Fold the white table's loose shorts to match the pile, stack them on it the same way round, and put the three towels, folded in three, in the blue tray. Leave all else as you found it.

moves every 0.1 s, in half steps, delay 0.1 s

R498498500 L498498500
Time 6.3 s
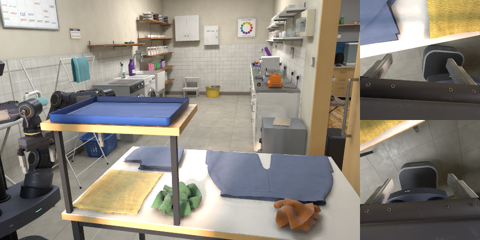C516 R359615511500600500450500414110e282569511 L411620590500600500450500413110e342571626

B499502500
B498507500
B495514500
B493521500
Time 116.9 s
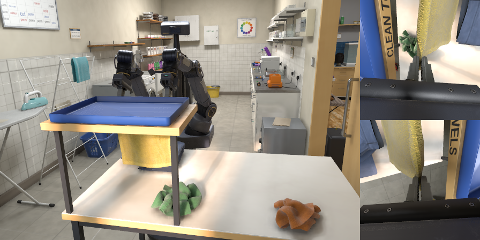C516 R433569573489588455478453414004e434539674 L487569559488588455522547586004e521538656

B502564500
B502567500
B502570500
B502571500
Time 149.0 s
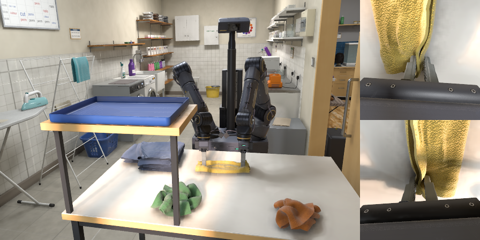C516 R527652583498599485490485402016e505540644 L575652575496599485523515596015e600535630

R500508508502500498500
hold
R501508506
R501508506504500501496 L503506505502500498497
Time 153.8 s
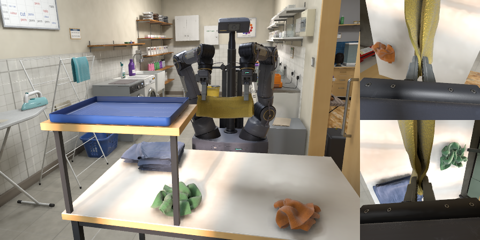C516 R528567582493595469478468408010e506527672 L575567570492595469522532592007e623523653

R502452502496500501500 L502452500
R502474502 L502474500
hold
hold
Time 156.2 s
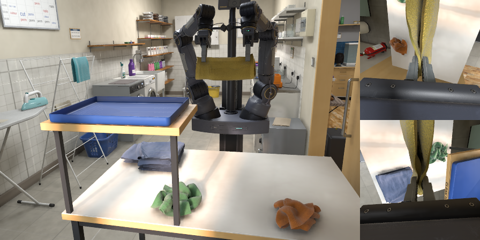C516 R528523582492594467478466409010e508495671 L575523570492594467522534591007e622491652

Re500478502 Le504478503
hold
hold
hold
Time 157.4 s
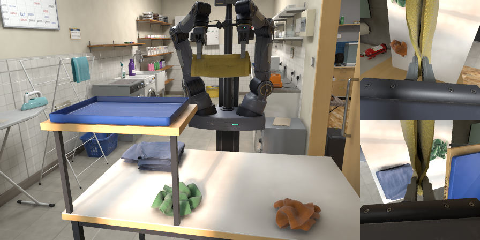C516 R522521585492594467478466409010e501490674 L569521574492594467522534592007e616486656

B488454500
B487449500
B485443500
B484439500
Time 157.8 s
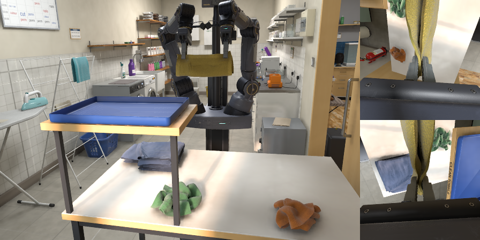C516 R503521595492594467478466409010e484490684 L550521584492594467522534591007e599486665

B483435499
B483433499
B482432500
B482429500
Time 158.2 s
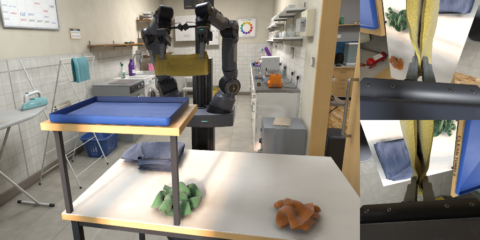C516 R477521609492594467478466409010e460490697 L524521598492594467522534591007e575486679

B482431500
B482431500
B482432500
B483435500
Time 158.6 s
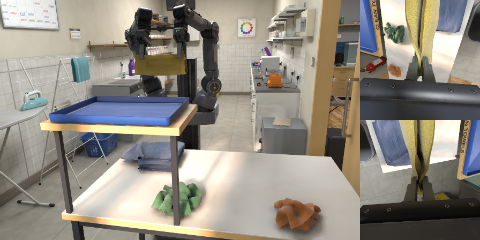C516 R450521624492594467478466409010e433490712 L497521612492594467522534591007e548486693

B485440499
B486444500
B487451500
B488456500
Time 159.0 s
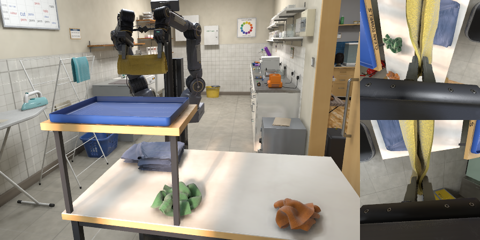C516 R427521636492594467478466409010e409490724 L474521625492594467522534591007e524486706

B490463500
B492469500
B494478500
B496485500
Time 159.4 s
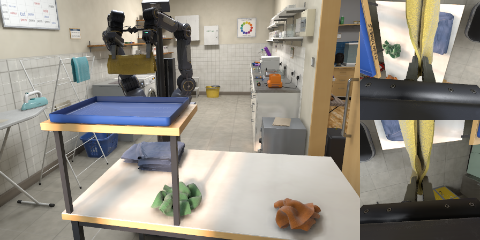C516 R413521644492594467478466409010e394490733 L460521632492594467522534591007e509486714

hold
B500497502
B500494507
B500489515
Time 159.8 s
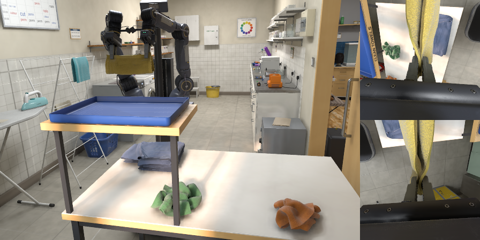C516 R411521645492594467478466409010e390490734 L459521633492594467522534591007e505486716

L495498505 B500484522
B501479528
B501473535
B501469542
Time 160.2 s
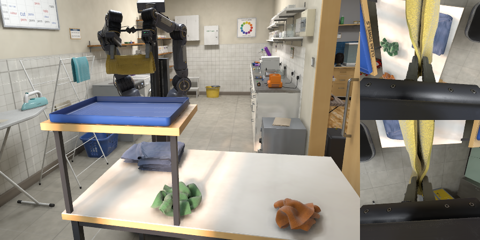C516 R412521643495594466484466407010e385490732 L460521635494594466515534593007e501486720

B501465548
B501461552
B501457558
B502454562
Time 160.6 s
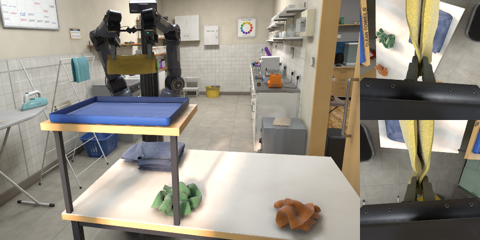C516 R414521640500594466498466406010e375490724 L462521639499594466502534594007e491486729

B503449569
B503447571
B503443577
B503443577
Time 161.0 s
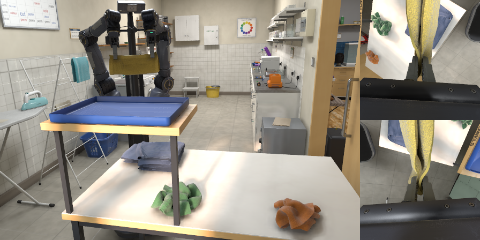C516 R417521635507594467517466408010e362490710 L465521644507594466483534592007e475486738

B504440582
B504438584
R496498499500500500505 B504438583
R500498502 B504437585
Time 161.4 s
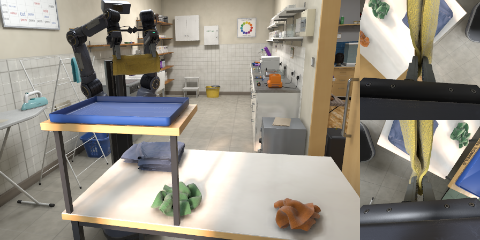C516 R422521631515594469539466414010e352490691 L466521651515594469461535585007e455486745

B505435588
B504436587
B504435587
B504436586
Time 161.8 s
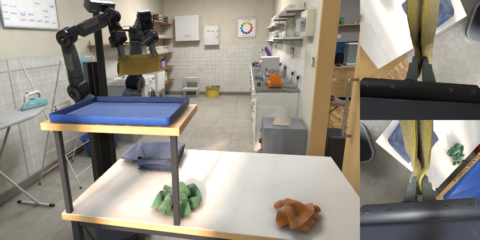C516 R429521628522594474559466427009e345490668 L467521659522594473441534573007e432486746

B504439583
B504441580
B504442578
B503444575
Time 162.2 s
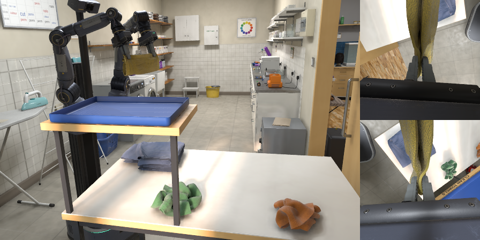C516 R436521627528594480575466444009e345490645 L465521666528594480425535556007e409486742

B503448570
B502450567
B502454562
B502459556
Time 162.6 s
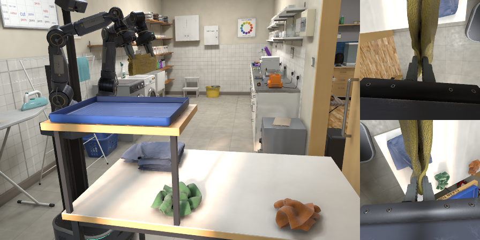C516 R441521627531594486585466460009e349490626 L462521671531594486415534539007e391486734

B502462551
B501467545
B500471539
B500476533
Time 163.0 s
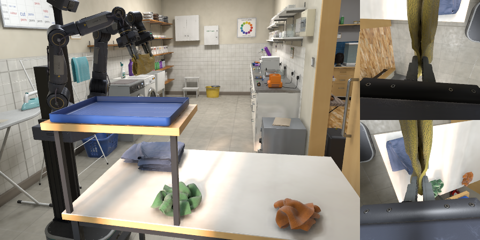C516 R445521628533594491590466473009e354490613 L459521674533594491410534526007e380486726

B500481526
B501485519
B500490513
hold
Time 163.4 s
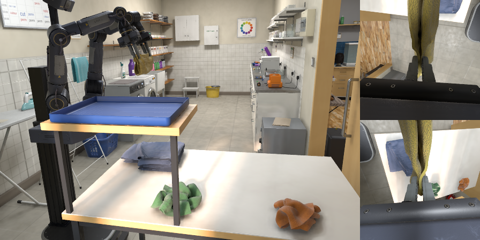C516 R447521628533594493592466480009e358490606 L458521676534594493408535520007e374486721

B500497501
B501491499
B501483500
B502475500
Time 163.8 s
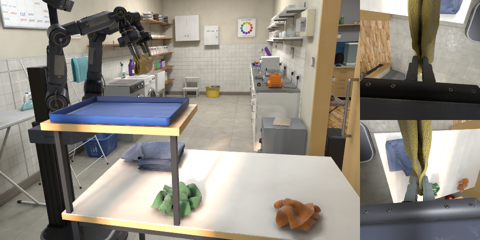C516 R447521627533594493592466480009e358490603 L457521675534594493408535519007e373486719

B503467500
B503460500
B503453500
B503447500
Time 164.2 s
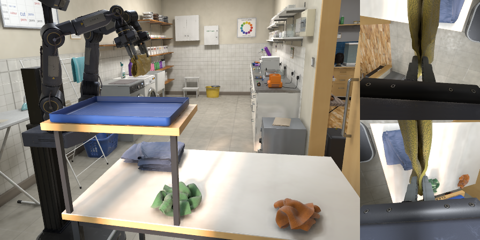C516 R445521612533594493592466480009e357490590 L455521660534594493408534519007e371486706

B504443500
B505439500
B505434500
B505432500
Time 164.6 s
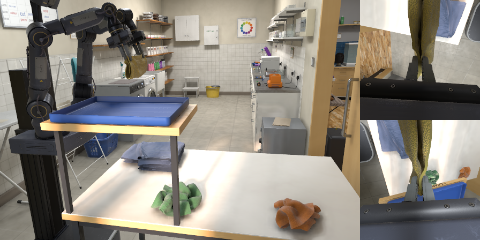C516 R442521587533594493592466480009e353490566 L452521634534594493408534519007e368486682

B505429499
B505428499
B505426500
B505427500
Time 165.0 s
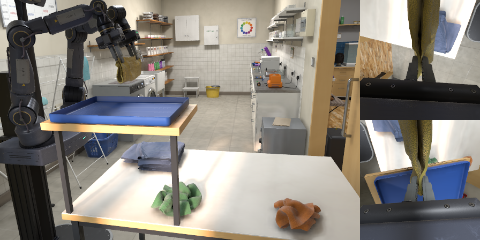C516 R437521556533594493592466480009e349490537 L447521604534594493408534520007e364486652

B505429500
B505432500
B505435500
B504439499
